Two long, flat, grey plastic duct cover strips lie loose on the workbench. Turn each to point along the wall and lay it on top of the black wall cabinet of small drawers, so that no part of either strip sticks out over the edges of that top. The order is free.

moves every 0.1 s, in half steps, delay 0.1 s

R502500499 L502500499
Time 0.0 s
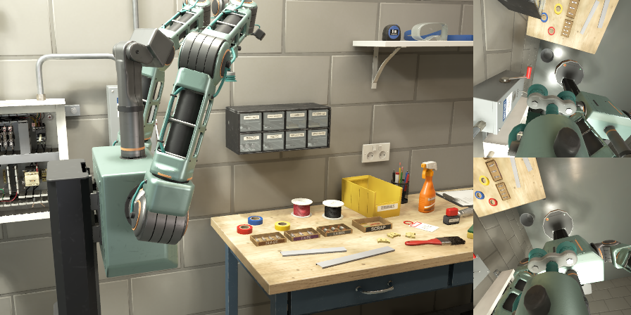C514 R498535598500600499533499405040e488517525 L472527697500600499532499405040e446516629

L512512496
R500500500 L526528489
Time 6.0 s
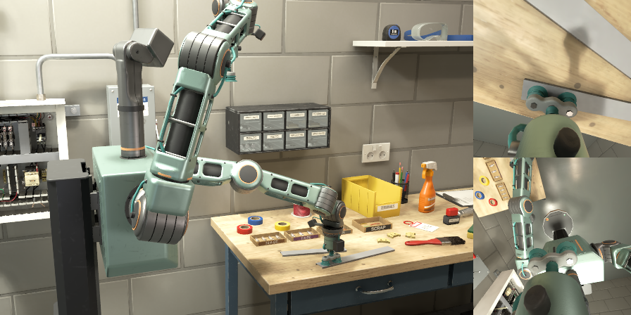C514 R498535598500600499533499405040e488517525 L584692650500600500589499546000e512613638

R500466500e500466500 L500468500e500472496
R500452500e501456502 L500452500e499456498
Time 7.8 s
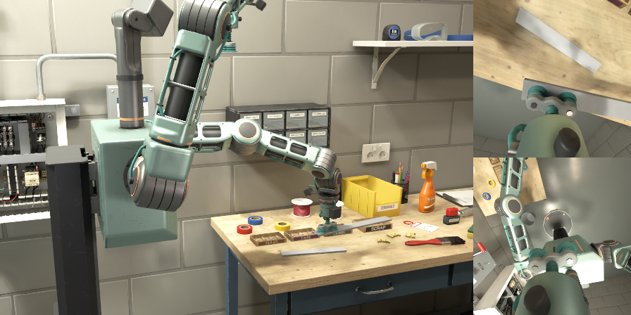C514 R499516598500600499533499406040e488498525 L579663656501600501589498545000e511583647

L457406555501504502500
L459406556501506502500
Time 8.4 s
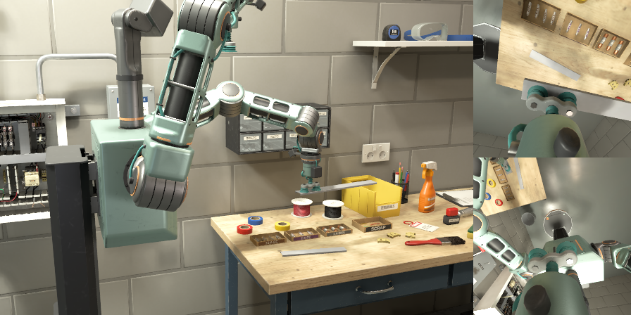C514 R499516598500600499533499405040e488498525 L566633673501600500592499540000e499556669

L459408556
L461408555501504502500
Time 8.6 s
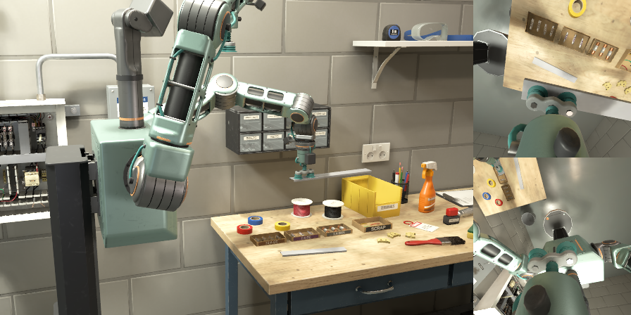C514 R498516598500600499533499405040e488498525 L562623679501600500593499538000e494550673

L459406556501504502500e456434503
L459406556503506501500
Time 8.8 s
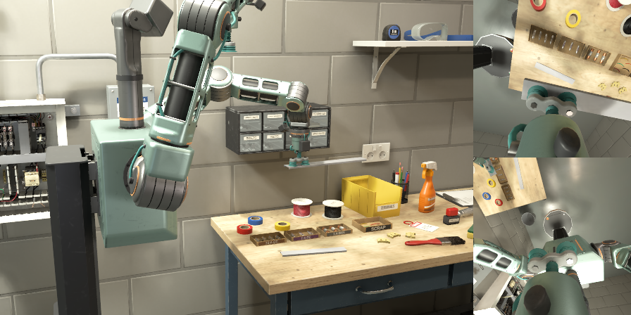C514 R499516598500600499533499406040e488498525 L558613685501600500593499537000e490544675

L459406556
L460410560501504502500e468448483
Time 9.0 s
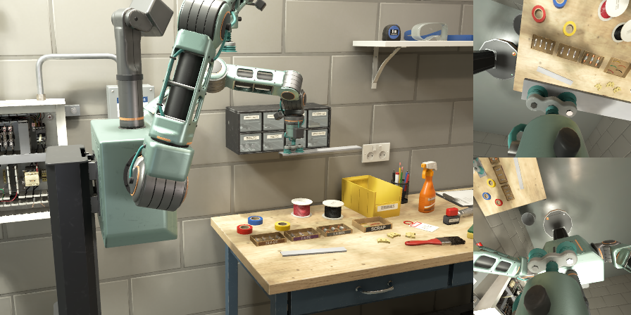C514 R499516598500600499533499405040e488498525 L553603691501600500594499534000e485536675

L460412562e473454476
L460414565
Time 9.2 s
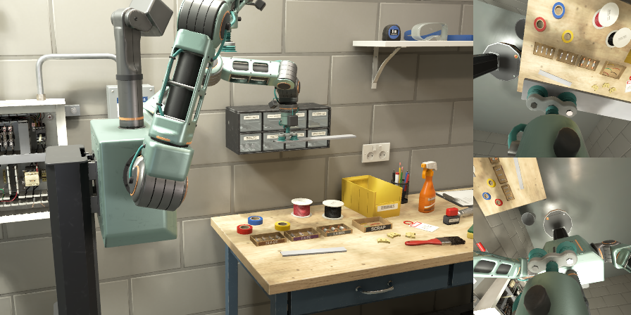C514 R498516598500600499533499405040e488498525 L549594697501600500594499533000e482531674

L459416567
L457422573
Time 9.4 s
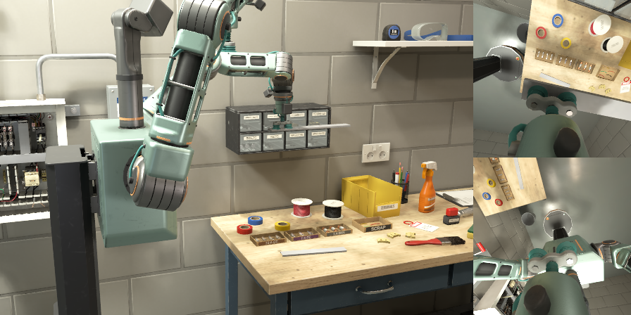C514 R498516598500600499533499405040e488498525 L544585704501600500594499533000e480527671

L457428577
L458438586
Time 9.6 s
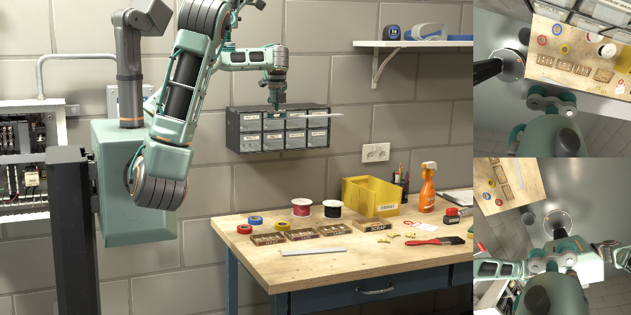C514 R499516598500600499533499405040e488498525 L540576712501600500594499533000e479525669

L459452592
L459472601
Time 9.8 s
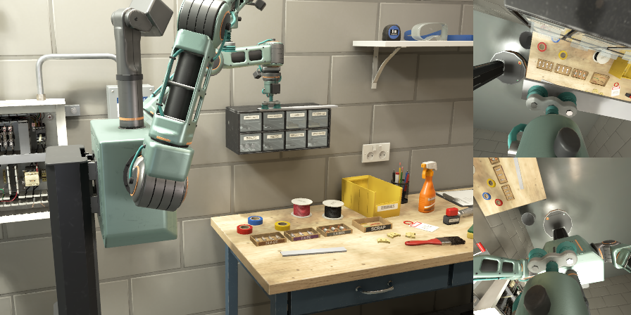C514 R498516598500600499533499406040e488498525 L535570721501600500594499533000e480525668

L462490607
L464506607
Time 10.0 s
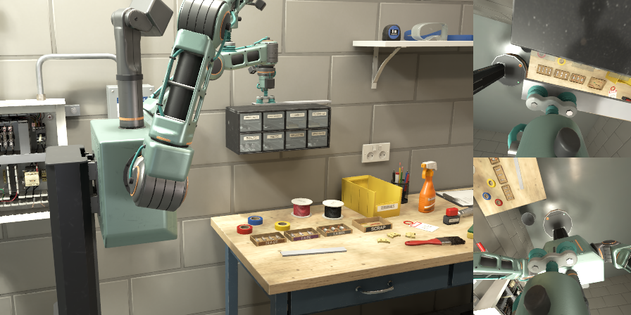C514 R499516598500600499533499405040e488498525 L531567732500600500594500533000e480528671

L469516598
L478526569
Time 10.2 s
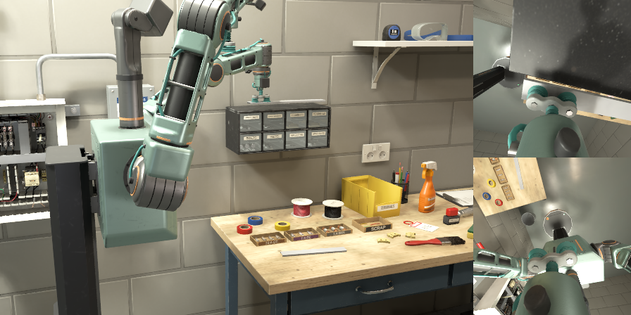C514 R498516598500600499533499405040e488498525 L527568743500600500594500533000e480534678

L488532538
L496528514
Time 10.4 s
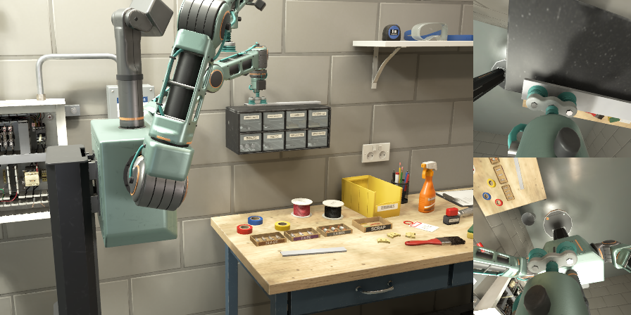C514 R498516599500600499533499405040e488498525 L525572750500600500594500533000e480539684

L499522503
L502512499
